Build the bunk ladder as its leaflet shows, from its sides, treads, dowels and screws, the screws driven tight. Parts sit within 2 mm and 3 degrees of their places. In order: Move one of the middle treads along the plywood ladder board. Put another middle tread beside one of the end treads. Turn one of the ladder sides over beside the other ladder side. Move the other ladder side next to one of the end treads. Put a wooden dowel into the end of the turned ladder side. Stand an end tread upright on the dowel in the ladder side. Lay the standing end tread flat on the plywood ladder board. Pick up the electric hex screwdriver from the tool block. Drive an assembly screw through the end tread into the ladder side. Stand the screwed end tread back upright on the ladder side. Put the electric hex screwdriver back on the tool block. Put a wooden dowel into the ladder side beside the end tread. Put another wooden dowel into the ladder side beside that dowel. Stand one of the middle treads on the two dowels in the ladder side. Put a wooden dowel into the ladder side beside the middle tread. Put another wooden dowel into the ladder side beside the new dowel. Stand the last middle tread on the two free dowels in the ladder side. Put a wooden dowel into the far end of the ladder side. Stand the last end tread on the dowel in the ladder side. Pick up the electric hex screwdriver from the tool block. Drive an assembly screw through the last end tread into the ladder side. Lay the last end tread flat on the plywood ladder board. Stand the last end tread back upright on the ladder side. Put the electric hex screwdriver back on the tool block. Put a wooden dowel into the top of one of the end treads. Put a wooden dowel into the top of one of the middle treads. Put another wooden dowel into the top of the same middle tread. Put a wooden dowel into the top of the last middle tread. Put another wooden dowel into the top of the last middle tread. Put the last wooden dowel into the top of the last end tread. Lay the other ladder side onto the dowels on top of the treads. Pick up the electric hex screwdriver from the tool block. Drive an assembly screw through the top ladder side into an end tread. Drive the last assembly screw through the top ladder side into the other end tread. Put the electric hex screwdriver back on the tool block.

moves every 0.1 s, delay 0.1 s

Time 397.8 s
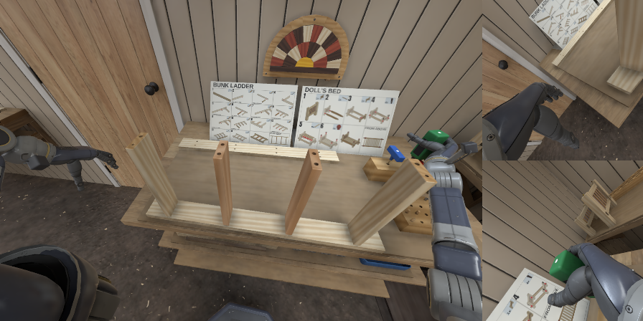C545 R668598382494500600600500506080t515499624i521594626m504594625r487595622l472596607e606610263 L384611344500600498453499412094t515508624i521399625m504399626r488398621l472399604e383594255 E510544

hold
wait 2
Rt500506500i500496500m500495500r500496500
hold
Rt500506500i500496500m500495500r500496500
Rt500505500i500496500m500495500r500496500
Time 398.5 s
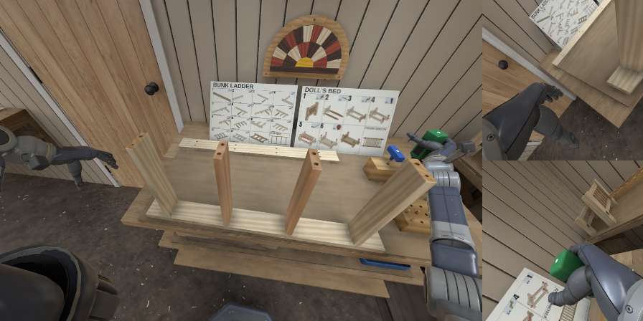C544 R668598382494500600600500506071t515504624i521590626m504590625r487592622l472596607e606610263 L384611344500600498453499412094t515508624i521399625m504399626r488398621l472399604e383594256 E510544

Rt500505500i500496500m500495500r500496500
Rt500505500i500496500m500495500r500496500
Rt500505500i500496500m500495500r500496500
Rt500505500i500496500m500495500r500495500
Rt500504500i500496500m500495500r500495500
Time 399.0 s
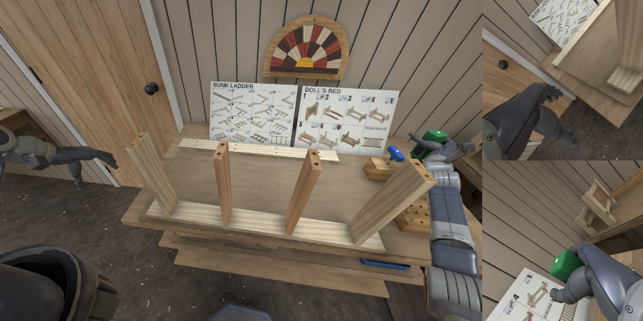C544 R668598382494500600600500506058t515511624i521585626m504583626r487586622l472596607e606610263 L384611344500600498453499412094t515508624i521399625m504399626r488398621l472399604e383594256 E510544

Rt500504500i500496500m500495500r500495500
Rt500503500i500495500m500495500r500495500
Rt500503500i500495500m500495500r500495500
Rt500503500i500495500m500495500r500495500
Rt500503500i500495500m500495500r500495500
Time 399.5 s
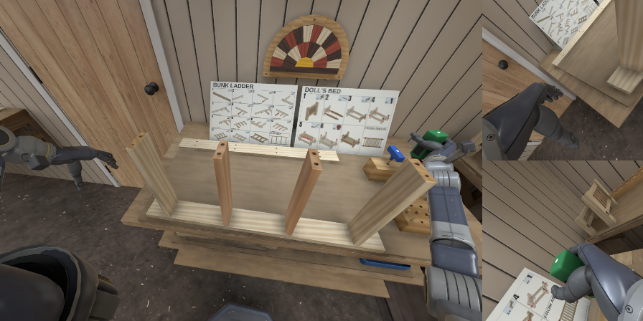C544 R668598382494500600600500506046t515516624i521578626m504575626r487578622l472596607e606610263 L384611344500600498453499412094t515508624i521399625m504399626r488398621l472399604e383594256 E510544

Rt500503500i500495500m500495500r500495500
Rt500503500i500494500m500495500r500494500
Rt500503500i500494500m500495500r500494500
Rt500503500i500494500m500495500r500494500
Rt500503500i500494500m500495500r500494500
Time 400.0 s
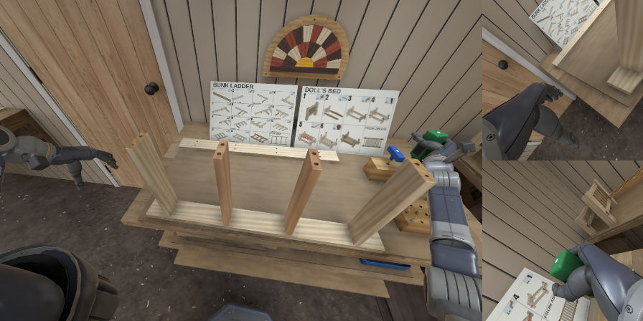C544 R668598382494500600600500506033t515520624i521569626m504567626r487570622l472596607e606610263 L384611344500600498453499412094t515508624i521399625m504399626r488398621l472399604e383594256 E510544

Rt500503500i500494500m500494500r500494500
Rt500503500i500494500m500494500r500494500
Rt500504500i500494500m500494500r500494500
Rt500504500i500494500m500494500r500494500
Rt500504500i500498500m499494500r500494500
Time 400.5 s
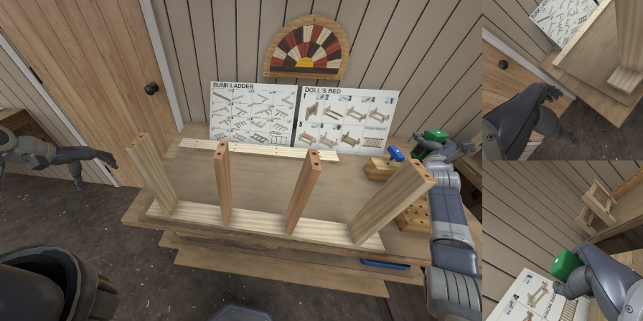C544 R668598382494500600600500506020t515525624i521561626m505559626r488561622l472596607e606610263 L384611344500600498453499412094t515508624i521399625m504399626r488398621l472399604e383594256 E510544

Rt500499500m499494499r500494500
Rt499500500i500497499m500497499r500493500l500501500
Rt502522493i499485495m501495497l501500500
Rt505544479i499474488m501491494r501493497l500498501
Rt509555464i498468482m501486491r502490495l500496502
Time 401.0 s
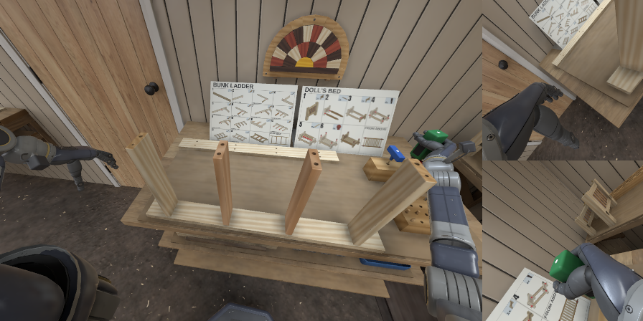C544 R668598382494500600600500506010t515529623i520557625m504551624r487554623l472596607e606609263 L384611344500600498453499412094t515508624i521399625m504399626r488398621l472399604e383594256 E510544

Rt508549469m501490494r502489494l500495502
R500499499t506543474m500495497l501495502
Rt505541476i498473486m501496499r501492496
Rt505543475r501494497l501496501
hold
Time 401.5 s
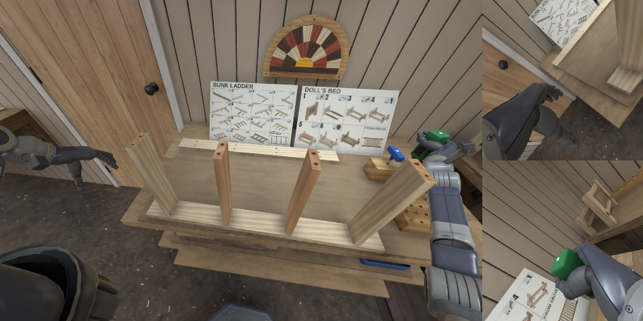C544 R668598382494500600600499506000t517534621i521554623m505544620r488550620l472592608e606609263 L384611344500600498453499412094t515508624i521399625m504399626r488398621l472399604e383594256 E510544

Rt505545473r500495498l500495502
R500496499
R500494499
R499488499t505545473m499496497l501498501
R499481499
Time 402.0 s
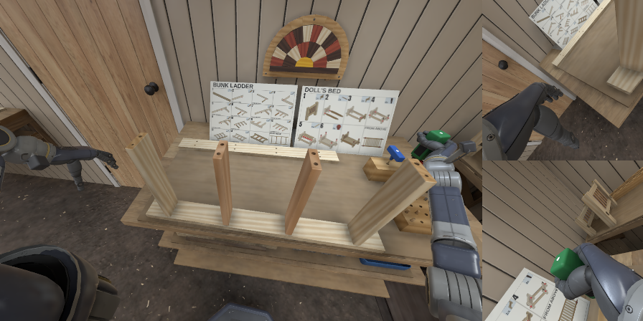C545 R668597382494500600600499506000t517534621i521554623m506545620r488551620l472590609e606609263 L384611344500600498453498412094t515508624i521399625m504399626r488398621l472399604e382594255 E510544

R499474499e512489498
R499470499t504544473i498474487l502499500e515485497
R499466499
R499464499
R499470498
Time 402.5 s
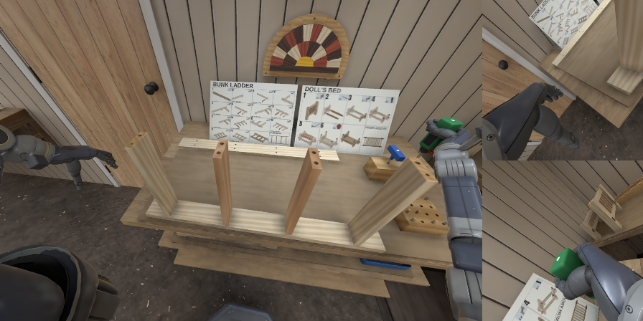C545 R668580382494500600600499506000t518534620i521554623m505544619r488550620l472590609e613601261 L384611344500600498453499412094t515508624i521399625m504399626r488398621l472399604e382593255 E510544

R500479498499501501500t503543475l502500500
R501489498
R500495499
Rm500497499l502501500
hold
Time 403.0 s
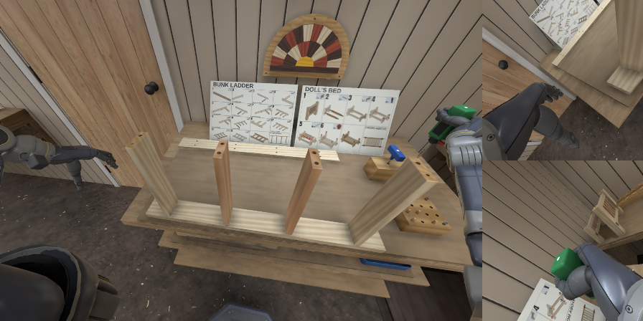C545 R668574382494500600600500506000t517534620i521554623m505544620r488550620l473592608e615598261 L384611344500600498453498412094t515508624i521399625m504399626r488398621l472399604e383593256 E510544

hold
Rt492506503i499486492m499493491r502487490l497498501
Rt492508503i499485492m499491490r502486490l497497501
Rt494511501i500487492m500493492r502488492l498498501
Rt499519498i501490495m500497498r501492496
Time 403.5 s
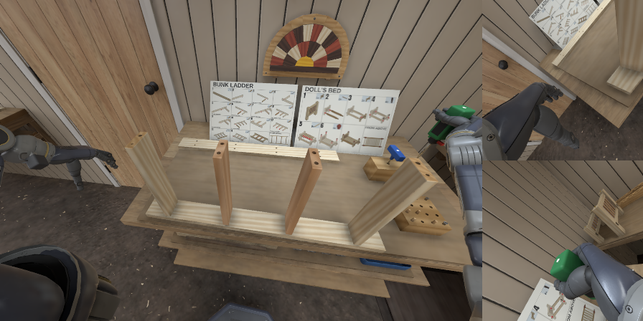C545 R668574382494500600600500506007t512523626i520550620m505540614r489546615l470588610e615598261 L384611344500600498453498412094t515508624i521399625m504399626r488398621l472399604e383593255 E510544

Ri500489494
Rt500519498l499499500
Ri498489493l498498501
hold
Rt499516499i498488493
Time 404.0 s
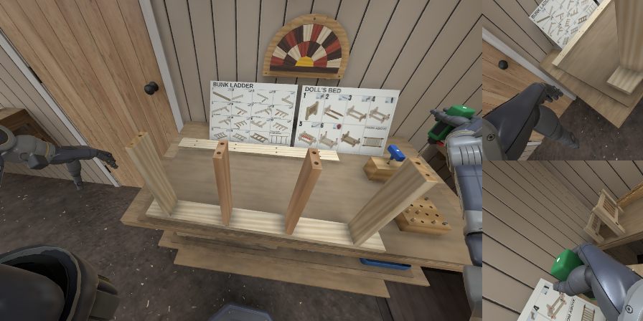C545 R668575382494500600600500506008t513523627i523551619m505541615r488547616l468588610e615598261 L384611344500600498453498412094t515508624i521399625m504399626r488398621l472399604e383593255 E510544

Rt498514499i496489493l499499500
Rt497513499i496488492
Rt497513499l499499500
R500498497t497513499
R499499492t498511500i498489493l498499500
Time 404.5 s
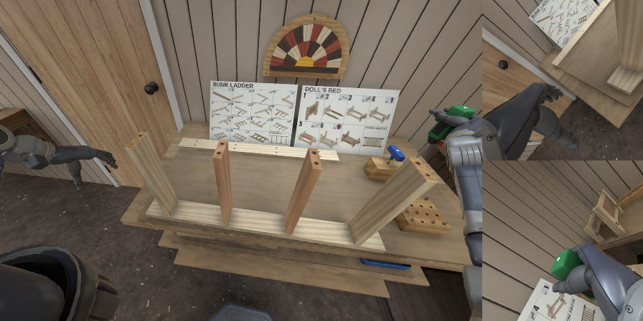C545 R668574382494500600600500506011t512520628i521550617m505541615r488547616l467587610e615598261 L384611344500600498453498412094t515508624i521399625m504399626r488398621l472399604e383593255 E510544

R498500484500501500500
R495500471500502499500
R493501460500504498500e496525471
R492502453500505498500t498511500i496488493l499499500e493527466
R492502450500504499500t497509500i496488492e490526465
